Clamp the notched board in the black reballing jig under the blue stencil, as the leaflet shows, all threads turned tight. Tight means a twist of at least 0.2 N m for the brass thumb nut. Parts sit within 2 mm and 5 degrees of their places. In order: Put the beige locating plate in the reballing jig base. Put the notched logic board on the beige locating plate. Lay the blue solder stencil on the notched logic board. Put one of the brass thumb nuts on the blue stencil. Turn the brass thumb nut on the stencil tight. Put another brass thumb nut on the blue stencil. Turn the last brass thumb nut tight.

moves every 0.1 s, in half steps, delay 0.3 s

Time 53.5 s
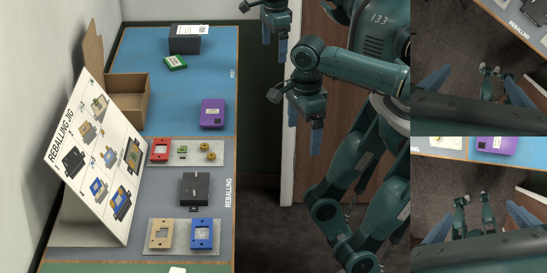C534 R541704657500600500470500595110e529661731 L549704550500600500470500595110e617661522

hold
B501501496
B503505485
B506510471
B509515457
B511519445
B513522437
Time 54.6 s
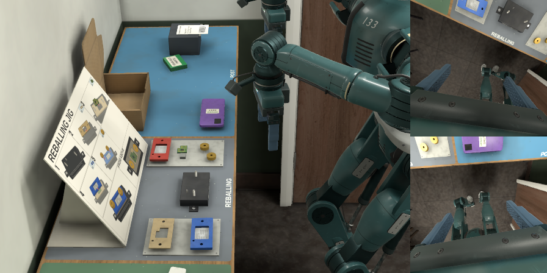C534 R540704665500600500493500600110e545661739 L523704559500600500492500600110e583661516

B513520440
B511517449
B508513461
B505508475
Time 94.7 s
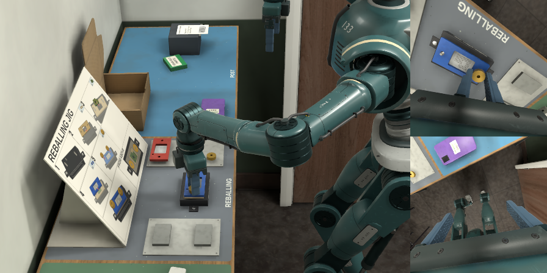C534 R541704675500600500522500598110e568661744 L484754569500600500509500400026e537683519

L499500502502604501500
L501500503502604501500
L501500503500604500500
L501500503500604500500
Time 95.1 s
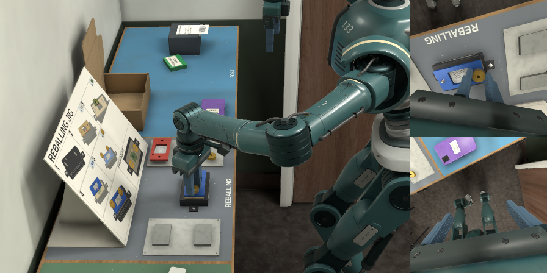C534 R541704675500600500522500598110e568661744 L483754569500600500435500424026e537682519

L501500503503606499500e500496500
L501500503503606499500
L501500503500604500500
L501500503500604500500
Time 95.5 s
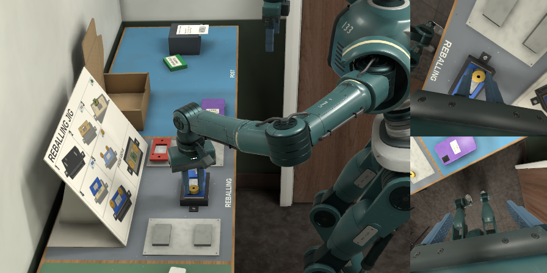C534 R541704675500600500522500598110e568661744 L483754569500600500400500493026e537682519

L501500503500606500500
L501500503501606498500e501496498
L500500500502606501500
L499498502502606501500
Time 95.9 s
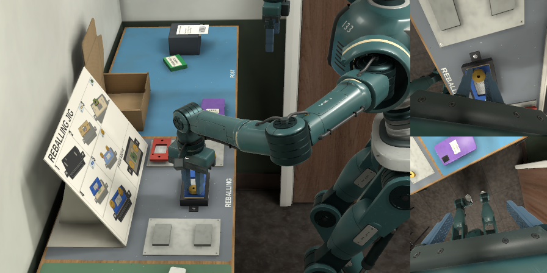C534 R541704675500600500522500598110e568661744 L483754569500600500424500565026e537683519

L499498502500606500500
L499500502500600500500e495494504
L499500502500562500500
hold
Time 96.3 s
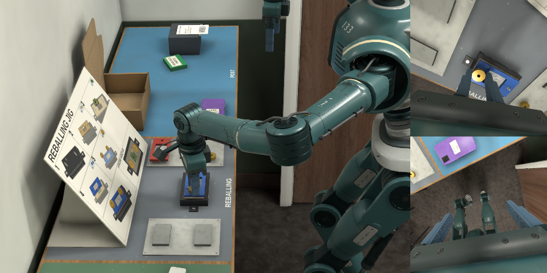C534 R541704675500600500522500598110e568661744 L484754569500600500494500600027e537682519

hold
L501500503502502501500
hold
hold
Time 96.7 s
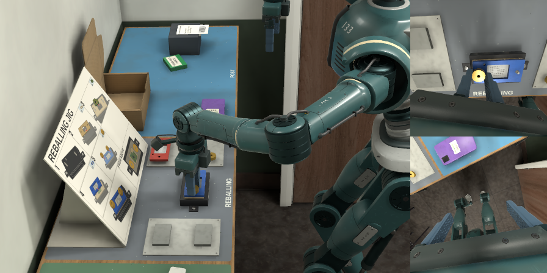C534 R541704675500600500522500598110e568661744 L483754569500600500530500595026e536681519

L501500503500500500510
L501500503500500500509
L500500500
hold
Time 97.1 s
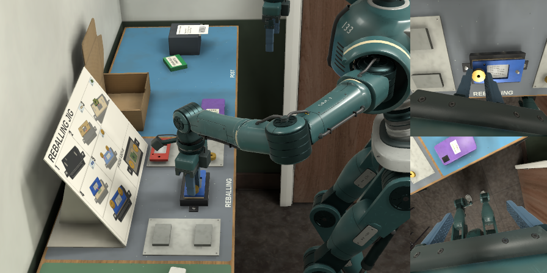C534 R541704675500600500522500598110e568661744 L483754569500600500531500595026e536681519

hold
hold
hold
L505480518501496498500
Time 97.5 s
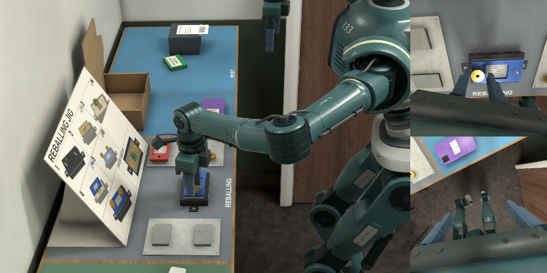C534 R541704675500600500522500598110e568661744 L483754569500600500531500595035e536681519

L511464541501492498503
L517470572501484498500
L521490587500474500505
L522500592500470500500
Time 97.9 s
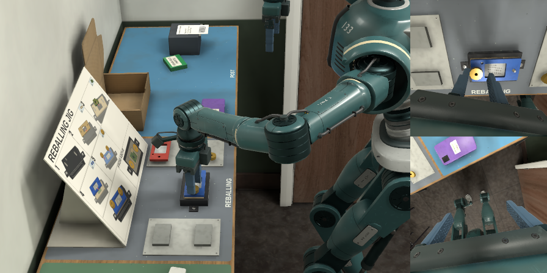C534 R541704674500600500522500598110e568661744 L484750573500600501528499596035e535680520

L522500592500470500500
L524500593500470500500
L522502592500470500500e462496561
L520510581500472500500
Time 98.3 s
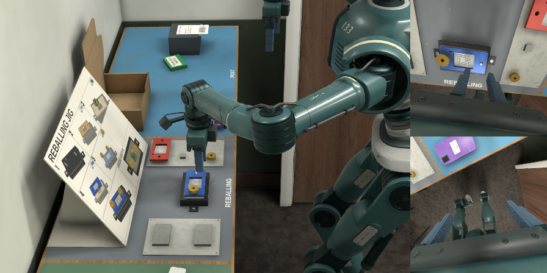C534 R541704675500600500522500598110e568661744 L489749593500600500507500600040e527681530

L518520567500474500500
L512528544501482498500
L504528519501490498500
L501520506
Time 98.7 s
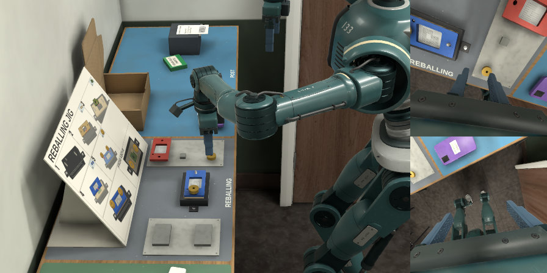C534 R541704675500600500522500598110e568661744 L494751611500600500486500599040e520681543

L502508501502498501500
L500500500
hold
L500500500500500500494
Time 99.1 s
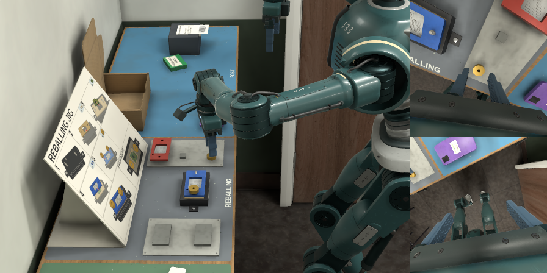C534 R541704675500600500522500598110e568661744 L494755614501600501481500598040e519684545

L500510500
L500520500
L500524500
L500520500
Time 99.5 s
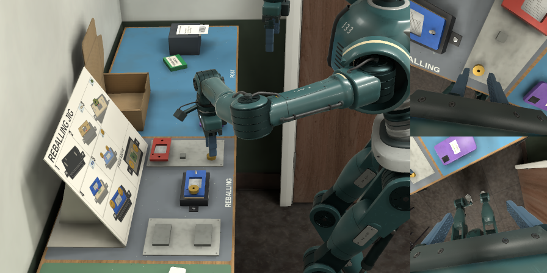C534 R541704675500600500522500598110e568661744 L494756614500600501480499598034e519684545

L500512500499500502500
hold
L500500500
hold
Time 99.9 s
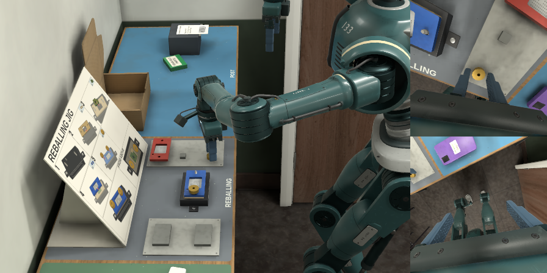C534 R541704675500600500522500598110e568661744 L494760614500600500480500598034e519686546

L498500499500500500480
hold
L500500500
hold
L500494500
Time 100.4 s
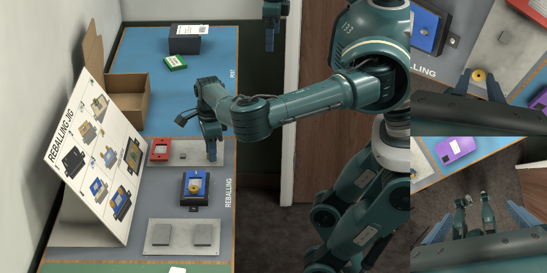C534 R541704675500600500522500598110e568661744 L494760614500600500481500598026e519686546

L500468500500494500500
L499438497500484500500
L493426481500476500500
L488432461498470499500
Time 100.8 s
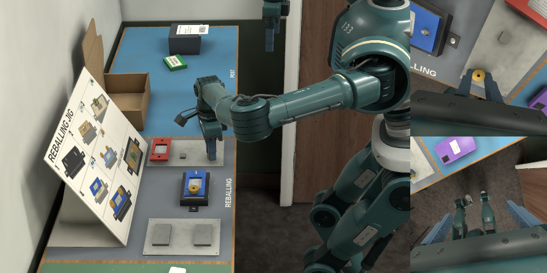C534 R541704675500600500522500598110e568661744 L494757614500600500479500598025e519685545

L479458438499468497500
L475484423500468500500
L474498420500468500500
L476500428500472500500e527492460
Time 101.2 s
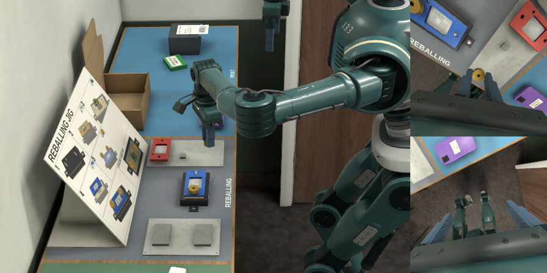C534 R541704675500600500522500598110e568661744 L491744605500600500459500591025e522679538

L481504446500480500500
L487506462500480500500
L493506481498448499500
L497502493497412501500
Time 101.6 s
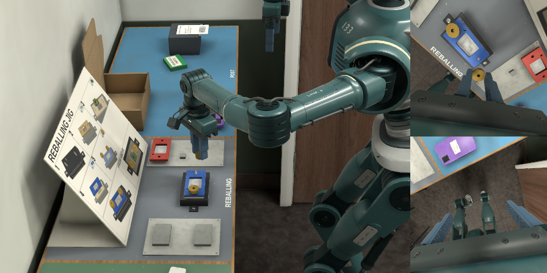C534 R541704675500600500522500598110e568661744 L486744590500600501441499580025e528678529

L500500500497396501500
L502500501500392500500
L500500500500390500500
L500500500500390500500e500498500
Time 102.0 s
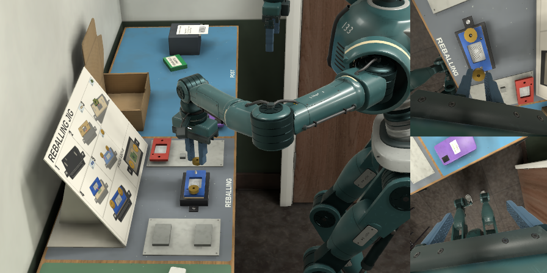C534 R541704675500600500522500598110e568661744 L486745587500600500407500535025e529679528

L500500500500392500500
L500500500500400500500
L500500500500436500500
hold
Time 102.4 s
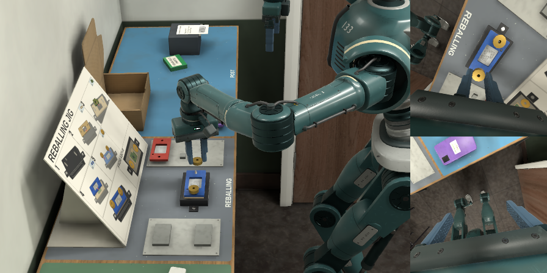C534 R541704675500600500522500598110e568661744 L486745587500600500411500455025e529679527

hold
hold
L497510505
L493520507
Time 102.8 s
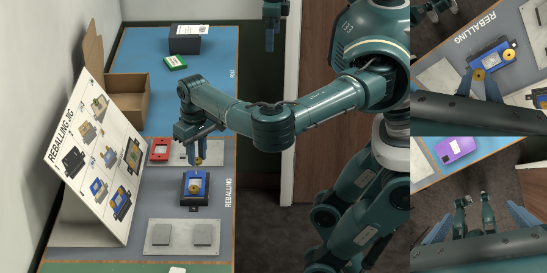C534 R541704675500600500522500598110e568661744 L486745587500600500427500432025e529680527

L494526506
L495526504e492500509
L498524503e494500508
L499518502e496506507
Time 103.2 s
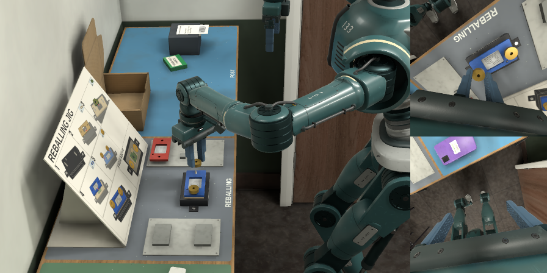C534 R541704675500600500522500598110e568661744 L484748588500600500427500432025e528681529

L500512500e498504503
Le499502502
hold
hold
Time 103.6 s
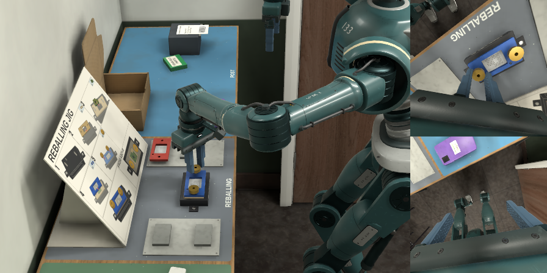C534 R541704675500600500522500598110e568661744 L484752589500600500427500432025e527681530

L500502500500542500500
L500502500500584500500
L500502500500600500500
L500502500500602500500
L500502500500602500500
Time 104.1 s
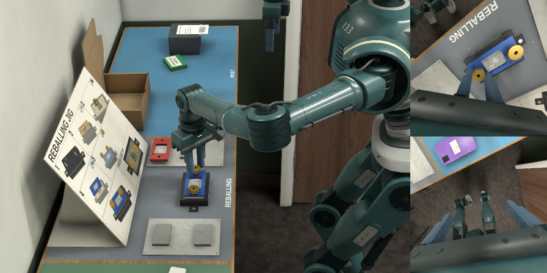C534 R541704675500600500522500598110e568661744 L484752589500600500414500449025e527682530

L500502500502600501500
L500502500502600501500e500496500
L500502500500600500500
L500502500500600500500
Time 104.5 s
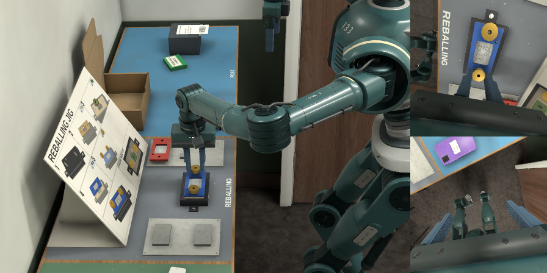C534 R541704675500600500522500598110e568661744 L484752589500600500403500523025e528682530

L500502500500600500500
L500502500500600500500
Re502500501 L500502500500600500500e499496502
L500502500500602500500
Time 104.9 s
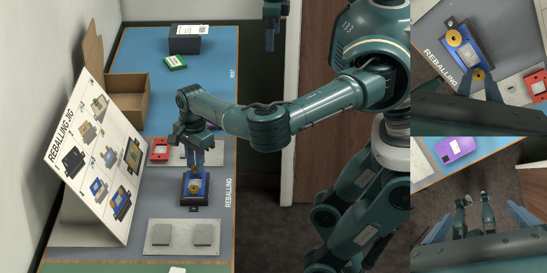C534 R541704675500600500522500598110e568661744 L484752589500600500446500584025e527682530

L500502500500602500500
L500502500500600500500
L500502500501592498510
L500502500501558498508
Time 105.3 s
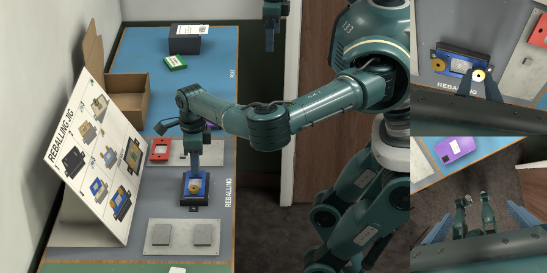C534 R541704675500600500522500598110e568661744 L484752589500600500519500598025e527681530

hold
hold
L502500501
L510504499500500500500
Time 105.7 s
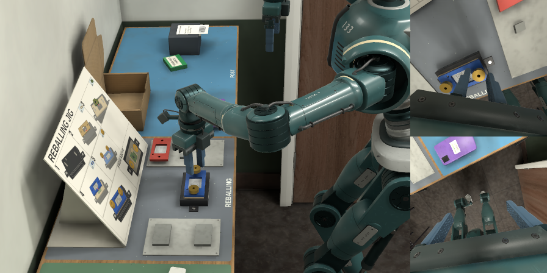C534 R541704675500600500522500598110e568661744 L484753589501600500567500574033e527682530

L516506498
L495504511
L477502528500500500500e481498528
L480502533e479492532
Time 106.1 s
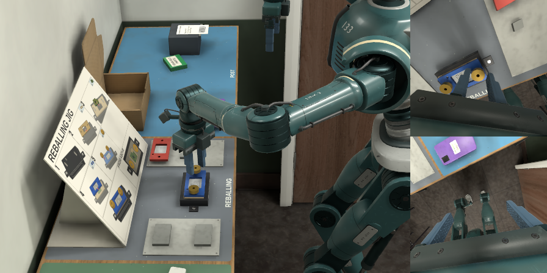C534 R541704675500600500522500598110e568661744 L485753589500600500567500574034e528682529

L494500530e486494522
L513500531e493504514
L526500529e496500507
Re499502502 L531500518e499498502
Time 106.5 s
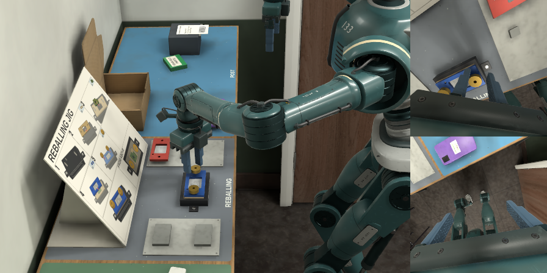C534 R541704675500600500522500598110e568661744 L482754593500600500567500574035e524681535

L527500503
L535500480
L543500461
L528500458
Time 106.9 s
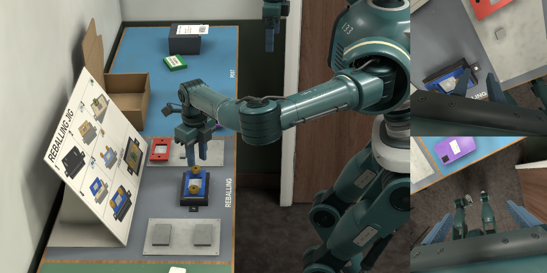C534 R541704675500600500522500598110e568661744 L486754599500600500568500574033e524682535

L505500467
L485500468
L472500469
L470500480
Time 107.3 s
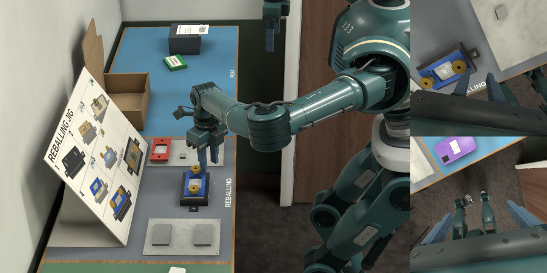C534 R541704675500600500522500598110e568661744 L493754593500600501568499574032e529681528

L469500496
L461500519
L457500539
L470500540
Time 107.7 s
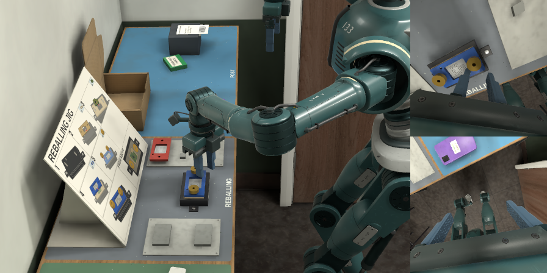C534 R541704674500600500522500598110e567661744 L489754587501600500567499574034e529682528

L490498532
L513498531
L526498529
L531500518
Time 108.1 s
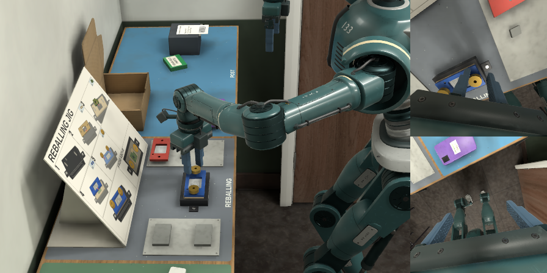C534 R541704675500600500522500598110e567661744 L482754593500600499567500574034e524682535

L527500503
L535500480
L541500460
L528500458
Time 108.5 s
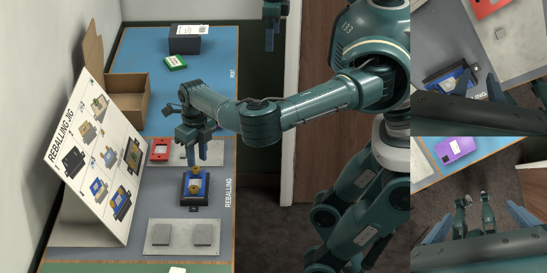C534 R541704675500600500522500598110e568661744 L486754599500600500568500574033e524682535

L506500466
L485502468
L472502469e506492492
L470502480
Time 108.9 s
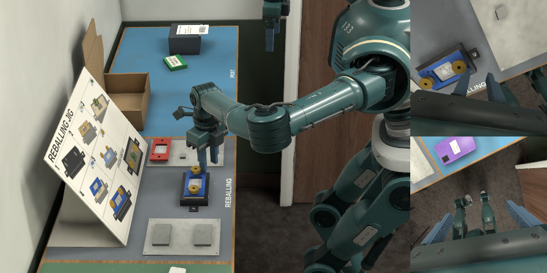C534 R541704675500600500522500598110e568661744 L493754593500600501568499574032e529682528

L469500496
L464500517
L463498530
L479498517
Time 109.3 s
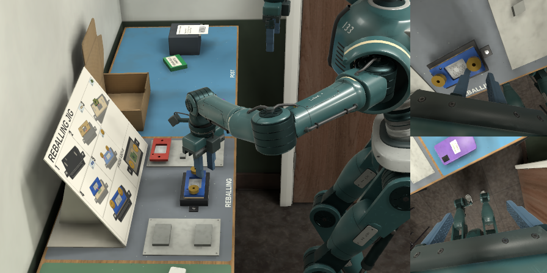C534 R541704674500600500522500598110e567661744 L489754587501600500567500574034e529681528

L496498495
L503500488
hold
hold
